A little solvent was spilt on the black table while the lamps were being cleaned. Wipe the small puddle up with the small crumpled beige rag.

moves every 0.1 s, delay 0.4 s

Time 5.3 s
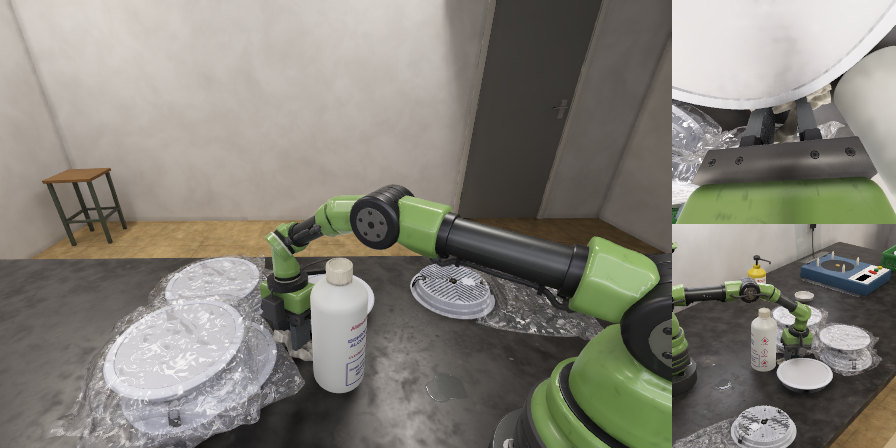C525 R481608355504599485581488442028

R500500500500500500491
R500499500500500500495
hold
hold
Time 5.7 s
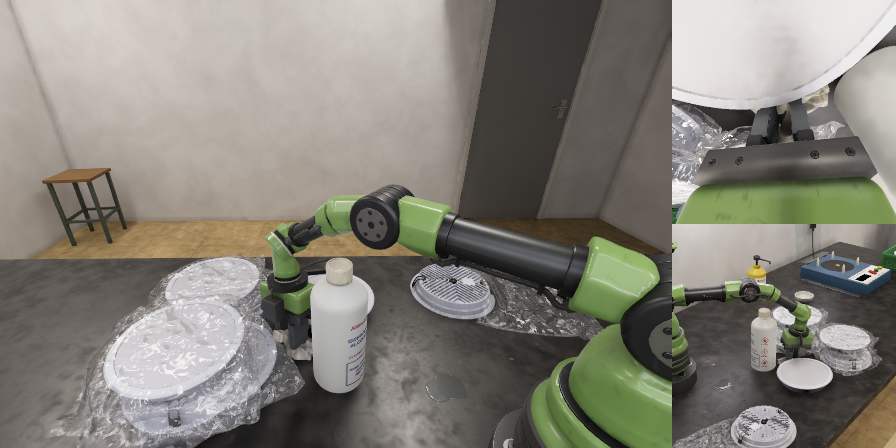C525 R481608355504599485581488442009

hold
R500497501
R500492502
R499482503
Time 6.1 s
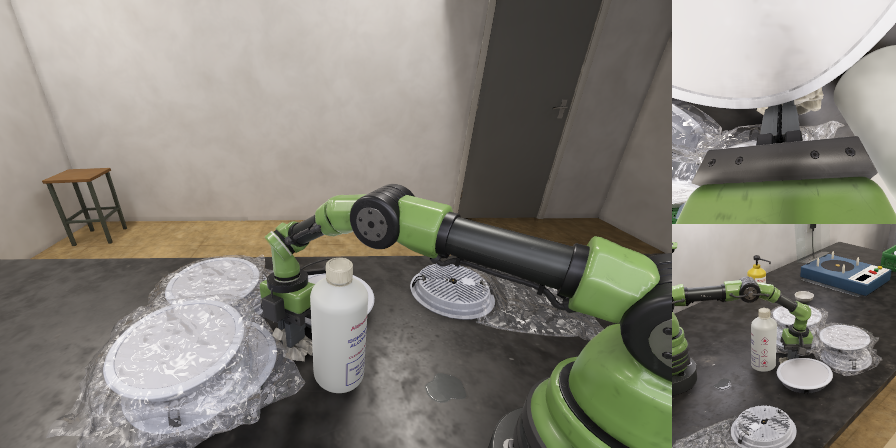C525 R481608355504599485581488442002

R499475504
R499470504
R499470505
R499475504
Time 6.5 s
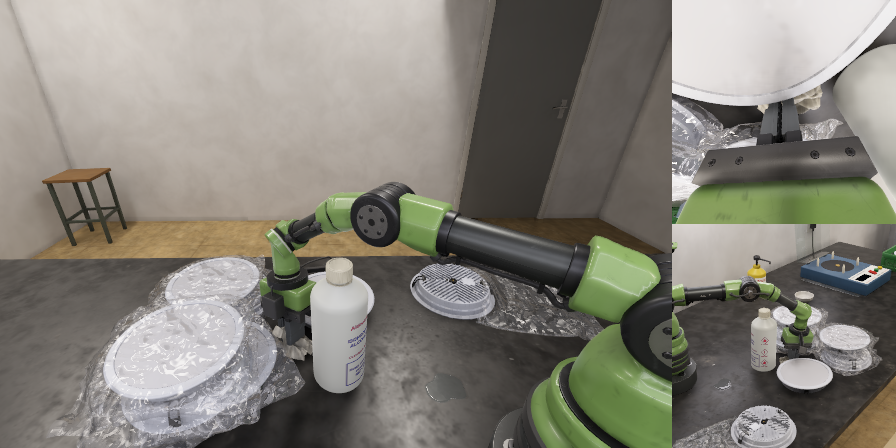C525 R481606356504599485581488442002

R499483503
R500491501
hold
hold
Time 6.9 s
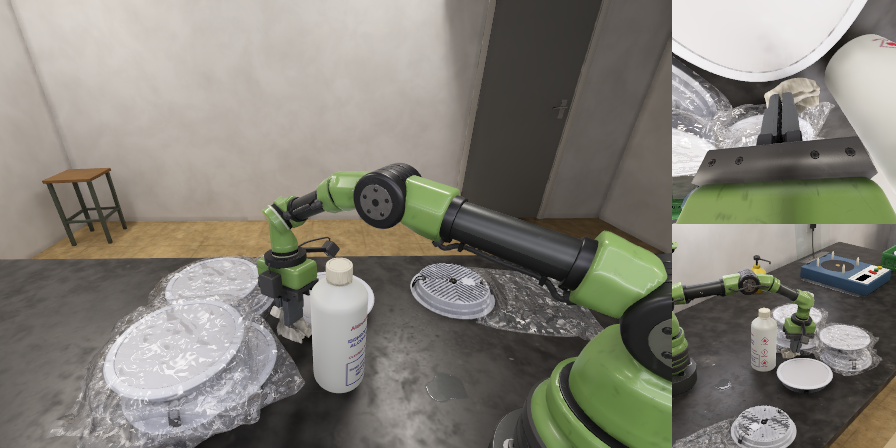C525 R480597357504599485581488442002

hold
hold
R503500505500501500500
R508499511
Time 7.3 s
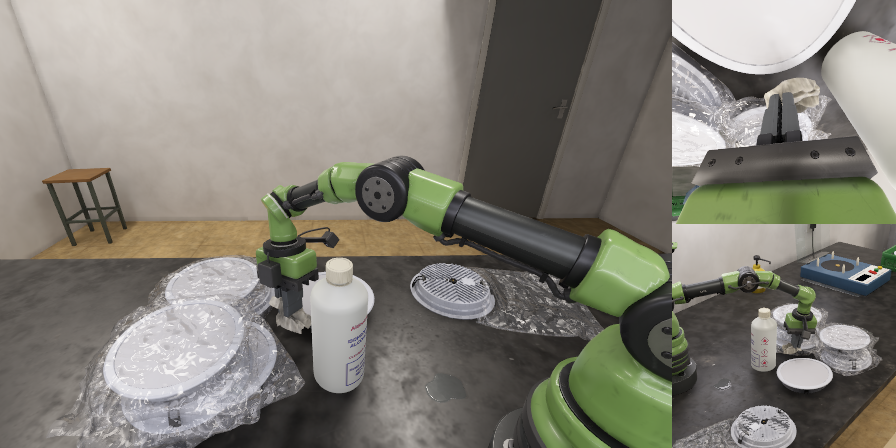C525 R480592358504599485581488442002

R519499519499503499500
R530498523499504499500
R544498522500504499500
R555499515501504499500
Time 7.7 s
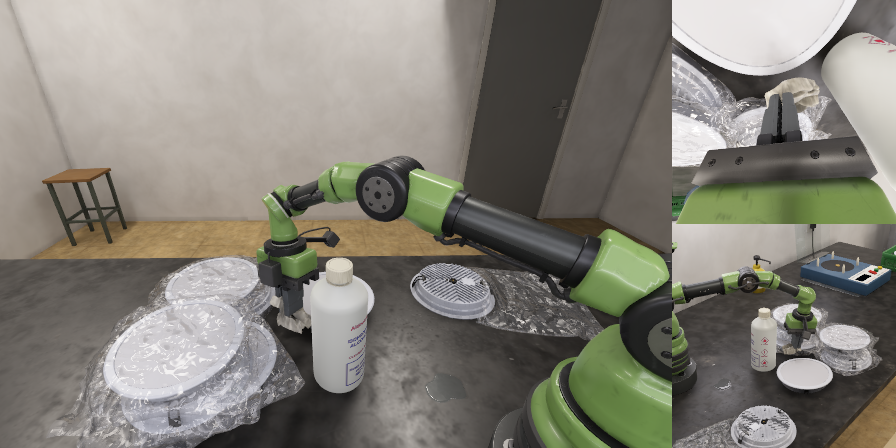C525 R481592359504599485580488442002

R561500504502504499490
R564500493502504499500
R562502480502505499500
R559504470503506499500
